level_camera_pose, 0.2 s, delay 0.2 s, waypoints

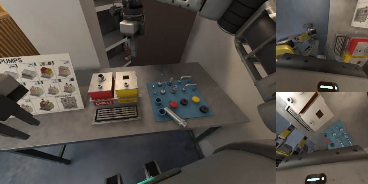R -15 212 404, 0 100 0, 35 0 94, 0. L -262 235 93, 0 100 0, 10 0 100, 22. Base. Head -17 49. Camera 1267, 0 75 66, 100 0 0
R496553351500600500535500594000 L435559273500600500510500600022 B500500500 E500500

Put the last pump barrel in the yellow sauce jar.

R496553351500600500536500593000 L435559273500600500509500600022 B443505384 E497499
